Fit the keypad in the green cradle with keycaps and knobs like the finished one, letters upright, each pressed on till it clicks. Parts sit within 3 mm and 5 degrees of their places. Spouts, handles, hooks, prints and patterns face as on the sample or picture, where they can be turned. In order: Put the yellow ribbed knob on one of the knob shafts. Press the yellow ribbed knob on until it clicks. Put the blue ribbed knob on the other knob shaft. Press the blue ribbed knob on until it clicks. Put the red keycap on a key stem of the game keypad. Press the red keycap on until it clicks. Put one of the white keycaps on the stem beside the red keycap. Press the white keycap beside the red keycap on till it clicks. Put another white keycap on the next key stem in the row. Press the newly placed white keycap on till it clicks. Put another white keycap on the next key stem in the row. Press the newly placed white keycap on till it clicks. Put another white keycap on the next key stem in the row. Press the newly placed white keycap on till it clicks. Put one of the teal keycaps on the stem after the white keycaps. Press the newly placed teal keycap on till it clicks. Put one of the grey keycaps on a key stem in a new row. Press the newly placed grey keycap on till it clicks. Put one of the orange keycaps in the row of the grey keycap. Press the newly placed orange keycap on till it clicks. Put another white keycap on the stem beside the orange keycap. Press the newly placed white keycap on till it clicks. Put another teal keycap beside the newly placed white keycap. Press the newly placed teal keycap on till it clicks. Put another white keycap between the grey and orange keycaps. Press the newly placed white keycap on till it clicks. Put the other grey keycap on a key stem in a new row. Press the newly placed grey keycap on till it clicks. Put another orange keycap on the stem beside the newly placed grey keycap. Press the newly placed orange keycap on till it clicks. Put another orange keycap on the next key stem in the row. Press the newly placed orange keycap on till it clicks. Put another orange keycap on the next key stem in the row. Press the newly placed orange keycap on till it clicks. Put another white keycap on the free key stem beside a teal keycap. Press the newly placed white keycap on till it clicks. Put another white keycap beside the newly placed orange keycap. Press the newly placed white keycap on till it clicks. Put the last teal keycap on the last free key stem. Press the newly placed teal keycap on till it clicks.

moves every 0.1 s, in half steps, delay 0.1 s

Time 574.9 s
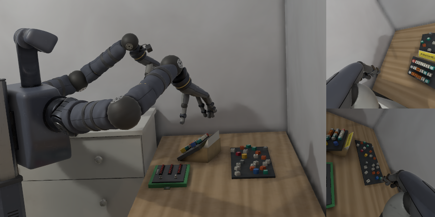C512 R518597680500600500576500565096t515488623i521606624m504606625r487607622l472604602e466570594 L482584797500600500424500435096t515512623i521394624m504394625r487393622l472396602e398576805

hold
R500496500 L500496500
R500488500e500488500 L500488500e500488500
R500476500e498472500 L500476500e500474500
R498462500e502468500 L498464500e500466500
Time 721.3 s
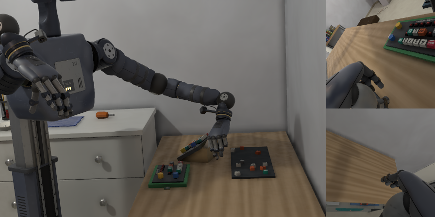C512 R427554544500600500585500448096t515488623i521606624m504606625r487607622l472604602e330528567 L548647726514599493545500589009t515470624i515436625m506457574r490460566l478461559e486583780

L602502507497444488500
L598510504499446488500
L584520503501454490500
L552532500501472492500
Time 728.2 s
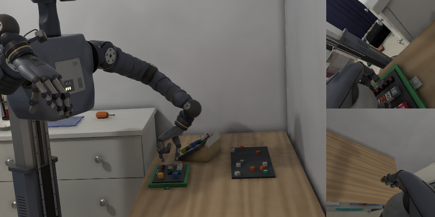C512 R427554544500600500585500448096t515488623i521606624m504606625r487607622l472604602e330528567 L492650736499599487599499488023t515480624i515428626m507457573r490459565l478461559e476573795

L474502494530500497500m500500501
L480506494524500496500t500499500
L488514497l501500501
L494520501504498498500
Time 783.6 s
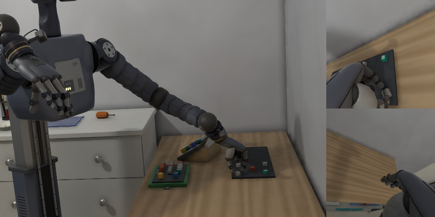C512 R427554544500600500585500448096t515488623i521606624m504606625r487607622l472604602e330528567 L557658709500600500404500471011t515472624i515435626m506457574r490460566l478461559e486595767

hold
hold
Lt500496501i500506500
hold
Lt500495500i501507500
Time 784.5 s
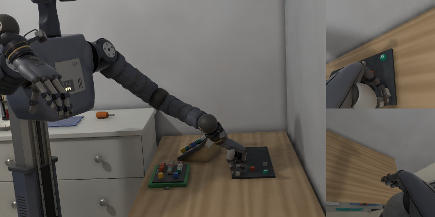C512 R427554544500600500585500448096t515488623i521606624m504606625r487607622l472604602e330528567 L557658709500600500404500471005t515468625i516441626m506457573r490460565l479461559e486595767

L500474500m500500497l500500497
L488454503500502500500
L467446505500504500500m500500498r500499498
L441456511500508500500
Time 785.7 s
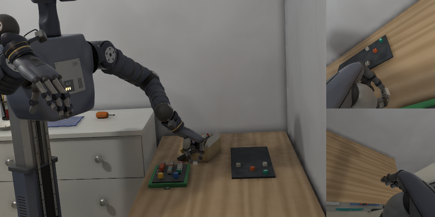C512 R427554544500600500585500448096t515488623i521606624m504606625r487607622l472604602e330528567 L512647717500600500400500494005t515468624i516441625m507456569r490459562l478461556e475577793

L400500518500514502500t501496499
L402502518500516500500
L404502518500516500500
L423508514500512502500
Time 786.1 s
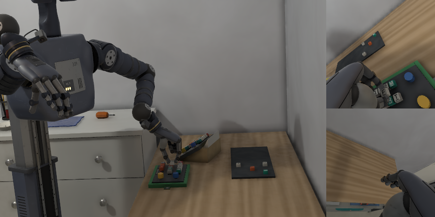C512 R427554544500600500585500448096t515488623i521606624m504606625r487607622l472604602e330528567 L491647721500600500400500506005t515468624i516441625m507456569r490459562l478461556e471571799

L453522508500508502500
L478524502
L494512501
L500504500
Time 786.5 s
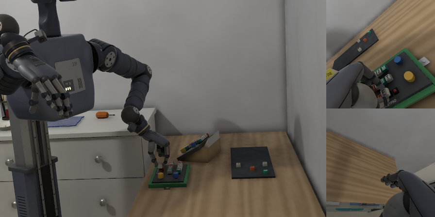C512 R427554544500600500585500448096t515488623i521606624m504606625r487607622l472604602e330528567 L484650722500600500400500509005t515468624i516441625m507456569r490459562l478461556e468572800

hold
L500500500
L502502500
L504508502
L504512502
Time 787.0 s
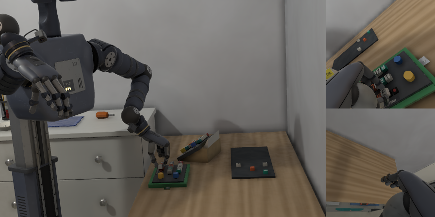C512 R427554544500600500585500448096t515488623i521606624m504606625r487607622l472604602e330528567 L485651722500600500400500509005t515468624i516441625m507456569r490459562l478461556e468572799

L500514500
L500512500e502506496
L500510500
L500506500
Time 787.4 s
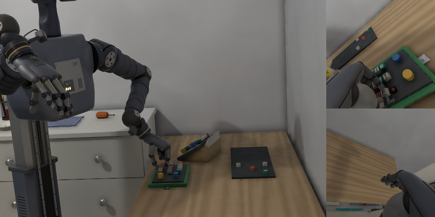C512 R427554544500600500585500448096t515488623i521606624m504606625r487607622l472604602e330529567 L485654722500600500400500509005t515468624i516441625m507456569r490459562l478461556e468574799

hold
L500502500
hold
hold
Lt501498500i500502500
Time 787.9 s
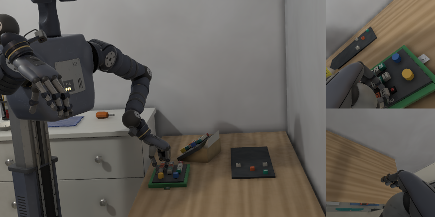C512 R427554544500600500585500448096t515488623i521606624m504606625r487607622l472604602e330529567 L485654722500600500400500509005t515468624i516441625m507456569r490459562l478461556e468574799

Lt500499500i500500501
Lt500501500i500499500
Lt500503500i500497499
L500500502t500504500i500496499
L500498500t500508500i499490500m500500501r500500501l500500501
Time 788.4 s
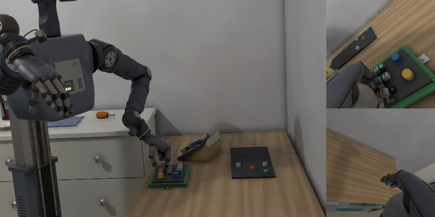C512 R427554544500600500585500448096t515488623i521606624m504606625r487607622l472604602e330529567 L485654722500600500400500509008t515471624i516439625m507456569r490459562l478461556e468574799

L502488500i499491500m500500502r500500502l500500502
L504480500i499493500r500501503
L516480499498500502500i499493500m500500502r500500502l501500502
L528486498494500503500m500500502r500500502
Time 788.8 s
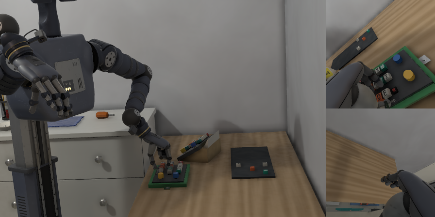C512 R427554544500600500585500448096t515488623i521606624m504606625r487607622l472604602e330529567 L485652722499600500400499509020t515478624i515429625m507456571r490460564l478461558e470571799

L532494499494500503500i500499500m500500502l501500501
L528504500494500503500i500501500m500500502l500500501
L518512502
L504516502
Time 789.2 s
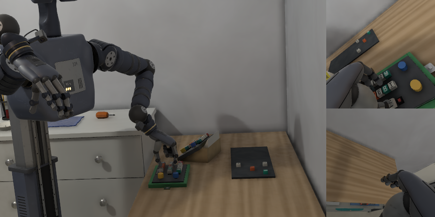C512 R427554544500600500585500448096t515488623i521606624m504606625r487607622l472604602e330529567 L492651722497600495400497509021t515478624i515428625m507457574r490459566l479461559e472567800

L500518502
L498522504
L499528508
L499534510
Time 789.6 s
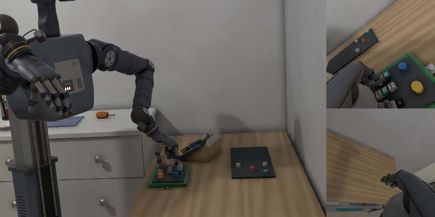C512 R427554544500600500585500448096t515488623i521606624m504606625r487607622l472604602e330528567 L492652722496600494401497510020t514477624i515428625m507457574r490459566l478461559e472567800

hold
Lt501501502
hold
Lt501502502
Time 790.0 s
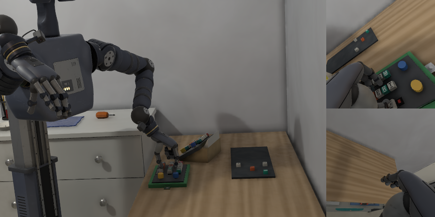C512 R427554544500600500585500448096t515488623i521606624m504606625r487607622l472604602e330528567 L491652722495600494401496510020t515477623i515428625m507457574r490459566l478461559e472566800

L501530508t500500502i500503501
L501512508t500499501i500504500
L505492506t500498501i500505500
L532474499t498497500i500505500
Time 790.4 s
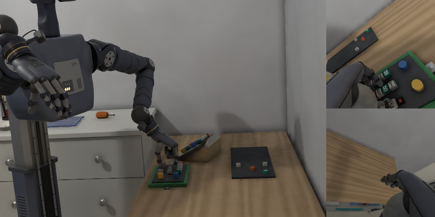C512 R427555544500600500585500448096t515488623i521606624m504606625r487607622l472604602e330529567 L492652723495600495401495509017t516476624i515431625m507457574r490459566l478461559e473565800

L559464491500502496500t499499500i500502500
L583476487t500496499i500504499m500500498r500500499l500500499
L600492482502502498500t500499500m499500500r500501500l501500500
L610500481502502498500t500497499i500504499m500500499r500500499l501500499
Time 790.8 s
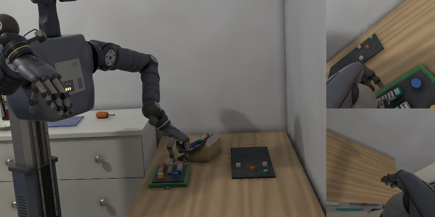C512 R427554544500600500585500448096t515488623i521606624m504606625r487607622l472604602e330529567 L509647720497600496401497511011t515472624i515436625m506457573r490460565l479461559e477564798

L612500483502502498500m500500498r500500498l500500498
L610500483500502498500r500500497e520534472
L608500483500502498500m500500498r500499498l500500498e523534468
L608498483502502496500t500501501i500497501m500500503r500500503l500500502
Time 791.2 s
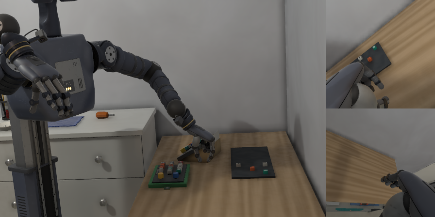C512 R427554544500600500585500448096t515488623i521606624m504606625r487607622l472604602e330528567 L533647716497600497401497512008t515470623i515438624m507457571r490460563l478461557e481572792

L608498481502502496500t500500501i500500501m500500502r500500502
L608500483t500499500i500501500m499500500r499500500l501500500
L610502483502502498500t500501500i500499500m500500501r500500501l501500501
L610502483t500501500m500500502
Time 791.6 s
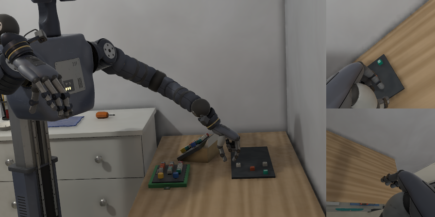C512 R427554544500600500585500448096t515488623i521606624m504606625r487607622l472604602e330528567 L557647712498600499401498514008t515471624i516438625m506457572r490460564l479461558e487581781

L608502483502502496500
L604506485
L596512486502502496500
L563526491
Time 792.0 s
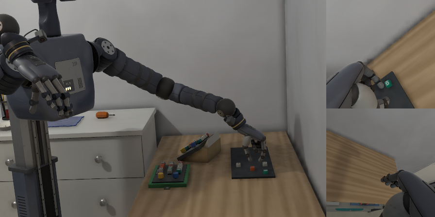C512 R427554544500600500585500448096t515488623i521606624m504606625r487607622l472604602e330528567 L580648708499600500401499515010t515471624i516436625m506457574r490460566l479461560e496585765

L528538496
L508528501
hold
hold
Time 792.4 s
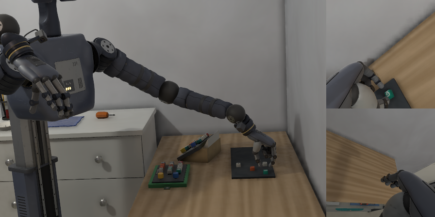C512 R427554544500600500585500448096t515488623i521606624m504606625r487607622l472604602e330528567 L584653708500600500401500515010t515471624i516436625m506457574r490460566l479461560e497587759

L500502502500500500500
hold
L500500500
hold
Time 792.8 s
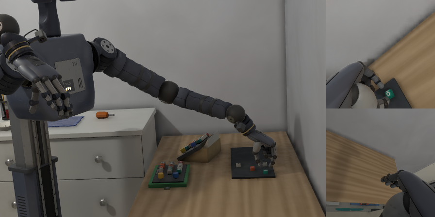C512 R427554544500600500585500448096t515488623i521606624m504606625r487607622l472604602e330528567 L584653708500600500401500515010t515471624i516436625m506457574r490460566l479461560e497587759

hold
L498510498
L498520496
L498524498
L500522500
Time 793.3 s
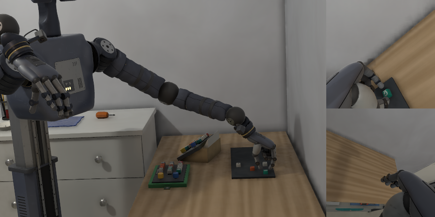C512 R427554544500600500585500448096t515488623i521606624m504606625r487607622l472604602e330528567 L583657707500600500401500515010t515471624i516436625m506457574r490460566l479461560e496589758

hold
L500504500
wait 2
Lt500497500i500503500
Lt500496500i500504500
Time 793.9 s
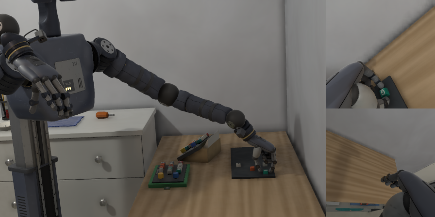C512 R427554544500600500585500448096t515488623i521606624m504606625r487607622l472604602e330528567 L583658707500600500401500515010t515471624i516436625m506457574r490460566l479461560e496589757

Lt500496500i500504500
Lt500497500i500504500
Lt500499500i500501500
Lt500498499i500503499m500500498r500500498l500500499
L500496500t500496499i500505499m500500497r500500497l500500498e504492504
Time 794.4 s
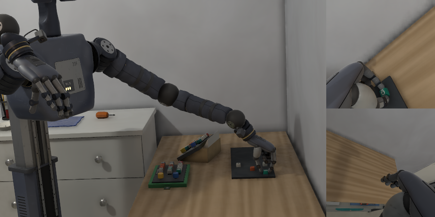C512 R427554544500600500585500448096t515488623i521606624m504606625r487607622l472604602e330528567 L583658707500600500401500515006t515468624i515439626m506457574r490460566l479461559e496589757

L500480500m500500497l500500497
L496460502500504500500m500500497r500500498
L474450504500522500500i501503499l500499498
L449450506500544500500r500499499
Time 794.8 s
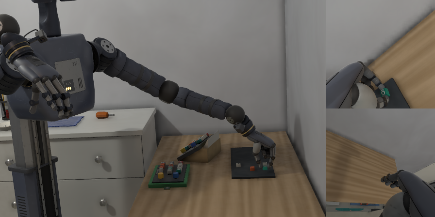C512 R428554544500600500585500448096t515488623i521606624m504606625r487607622l472604602e330528567 L581651708500600500402500522005t515468624i516440626m507456570r490460562l479461556e496586763

L421468507500568502500
L403488510500586502500
L399498510498590502500
L403500510498588502500
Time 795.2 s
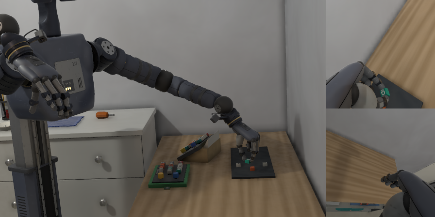C512 R427554544500600500585500448096t515488623i521606624m504606625r487607622l472604602e330528567 L562647710500600501430499572005t515468624i516440626m507456570r490459562l479460556e491575780

L405500508498586500500
L403502508498586500500
L401502510500588502500
L399500510500592502500
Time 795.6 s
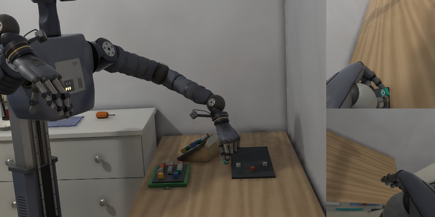C512 R427554544500600500585500448096t515488623i521606624m504606625r487607622l472604602e330528567 L541647712501600501487499599005t515468624i516440626m507456570r490459562l479460556e488571787

L395500509500596502500
L395500509500596502500
L395500509500594502500
L393500509500594502500
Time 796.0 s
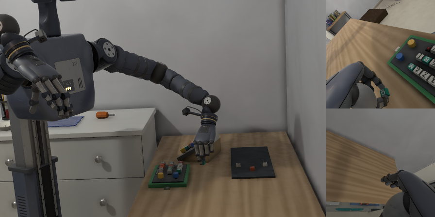C512 R427554544500600500585500448096t515488623i521606624m504606625r487607622l472604602e330528567 L519647714501600500554499584005t515468624i516440626m507456570r490459562l479460556e487571788

L393500509500594502500
L395502509500596502500e509510487
L397502509502594502500t502496499m500500499
L399502510502592502500
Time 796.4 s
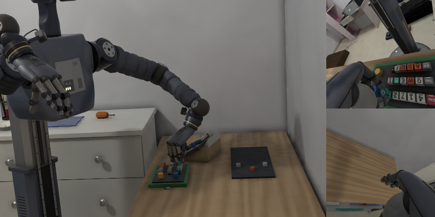C512 R427554544500600500585500448096t515488623i521606624m504606625r487607622l472604602e330528567 L496647716501600500596499529005t515468624i516440626m507456570r490459562l479460556e488572785

L419510507500574502500
L450522504500544502500
L476522502502520502500
L492512501500508500500
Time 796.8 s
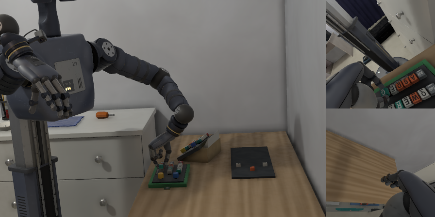C512 R427554544500600500585500448096t515488623i521606624m504606625r487607622l472604602e330528567 L484650718500600500600500492005t516468624i516440626m507456569r490459562l479460556e488577782

L500504500500502500500
L500500500
hold
L500502498500502500500
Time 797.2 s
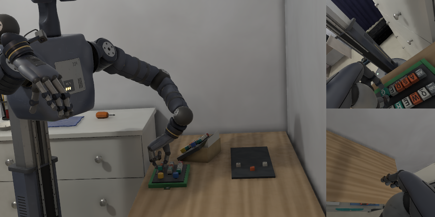C512 R427554544500600500585500448096t515488623i521606624m504606625r487607622l472604602e330528567 L484651718500600500600500491005t516468624i516440626m507456569r490459562l479460556e488578782

L500510498500506500500t499496499
L500514498500506500500
L500514500
L500510500
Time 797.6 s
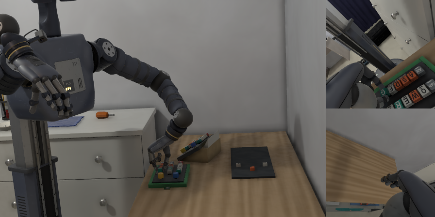C512 R427554544500600500585500448096t515488623i521606624m504606625r487607622l472604602e330528567 L484653717500600500599500487005t515468624i516440626m507456569r490459562l479460556e488579781

L500508500
L500506500
hold
L500502500
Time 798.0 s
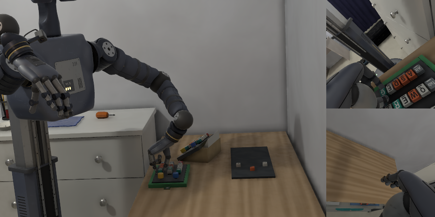C512 R427554544500600500585500448096t515488623i521606624m504606625r487607622l472604602e330528567 L484654717500600500599500487005t515468624i516440626m507456569r490459562l479460556e488580780

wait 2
L500502500500498500500
L500502500500492500500
L500502500500492500500
Lt501497500i500504499
hold
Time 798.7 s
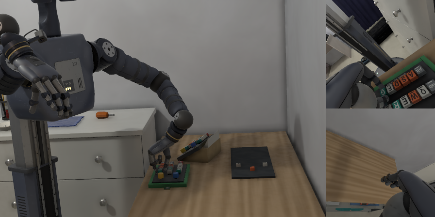C512 R427554544500600500585500448096t515488623i521606624m504606625r487607622l472604602e330528567 L484654717500600500600500491005t515468624i516440626m507456569r490459562l479460556e488579781

hold
Li500503499
Lt500498500i500502500
Lt499500500i500499500
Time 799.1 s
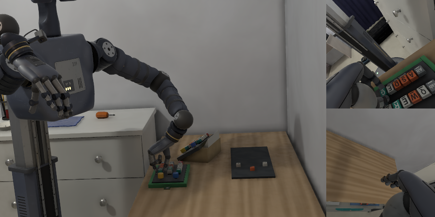C512 R427554544500600500585500448096t515488623i521606624m504606625r487607622l472604602e330528567 L484654717500600500600500491005t516468625i516440626m507456569r490459562l479460556e488579781

Lt500502500i500498500
L500500500t500503500i500497500
Lt500504500i500496500
L500498502t500508500i500491500m500500502r500500501l500500501
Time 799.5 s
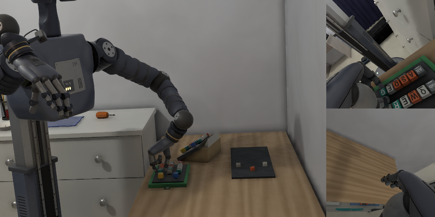C512 R427554544500600500585500448096t515488623i521606624m504606625r487607622l472604602e330528567 L484654717500600500600500491010t515471625i516437626m507456569r490459562l479460556e488579781

L500488502i499491500r500500502l500500502
L496480502t500507500i499494500m500500502
L486480499502500498500t500506500m500500502r500500502l500500502
L472486498506500499500t500502500m500500502
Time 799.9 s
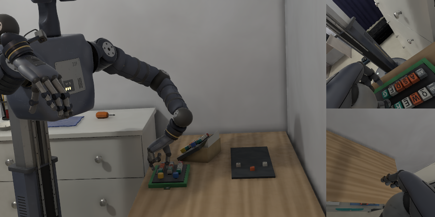C512 R427554544500600500585500448096t515488623i521606624m504606625r487607622l472604602e330528567 L482651717501600501600499492021t515478625i515428626m507457572r490459564l478460558e488578782

L468494499508500499500m500500502r500501502
L470502499506500499500t500499500l500501501
L482512500m499500501l501501501
L494516501
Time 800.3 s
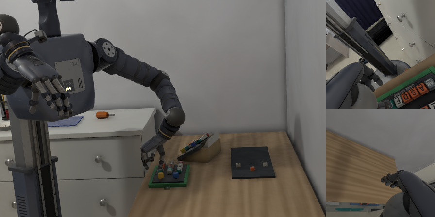C512 R427554544500600500585500448096t515488623i521606624m504606625r487607622l472604602e330528567 L477651717502600505600499492021t515478625i515428626m506457573r491460566l478461559e487579782

L500518502m500500501
L500522502500500500500
L500528504
L499532506
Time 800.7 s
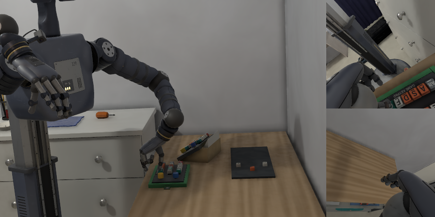C512 R427554544500600500585500448096t515488623i521606624m504606625r487607622l472604602e330528567 L477652717504600505600496492021t516478624i515428626m506457574r491460566l479461560e487579782

L499532508
Lt498500501
hold
hold
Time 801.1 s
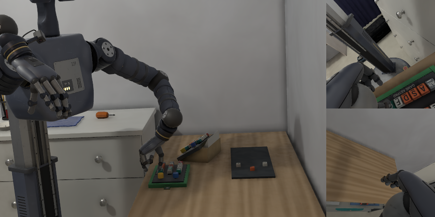C512 R427554544500600500585500448096t515488623i521606624m504606625r487607622l472604602e330528567 L476652717506600504599495492021t515478624i515428626m506457574r491460566l479461560e487579782

L499516506t498506501i500495499
L502496504t498507502i500495500
L506470499t499507501
L513444491i500499500
L520428478498500504500t501499500
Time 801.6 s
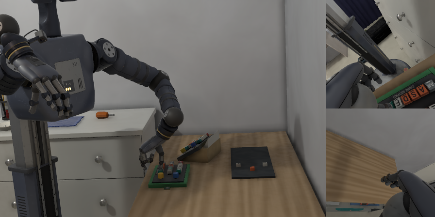C512 R428554544500600500585500448096t515488623i521606624m504606625r487607622l472604602e330528567 L477648717503600505600498492030t514485625i515423626m506457574r491460566l479461560e488577782

L529426466496500504500
L533430463494500503500t501498499
L533436465
L526452474498500502500
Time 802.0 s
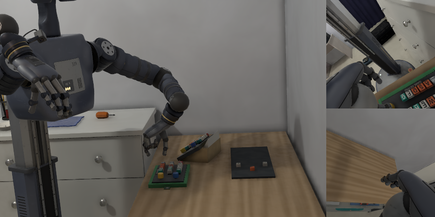C512 R427554544500600500585500448096t515488623i521606624m504606625r487607622l472604602e330528567 L482634711501600502600499492029t514484625i515423625m506457574r491460566l479461560e491576780

L517468483498500502500
L507484491
hold
hold
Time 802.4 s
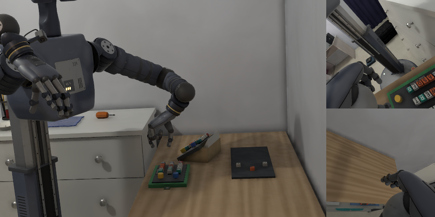C512 R427554544500600500585500448096t515488623i521606624m504606625r487607622l472604602e330528567 L486626707500600500600500491028t515483624i515423625m506457574r491460566l479461560e494576776

hold
hold
hold
hold
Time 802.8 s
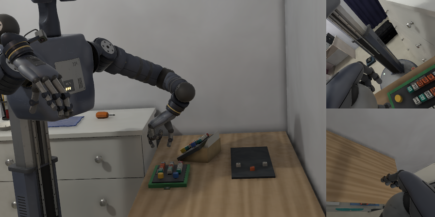C512 R427554544500600500585500448096t515488623i521606624m504606625r487607622l472604602e330528567 L486626707500600500600500492028t515483624i515423625m506457574r491460566l479461560e494576776

hold
hold
hold
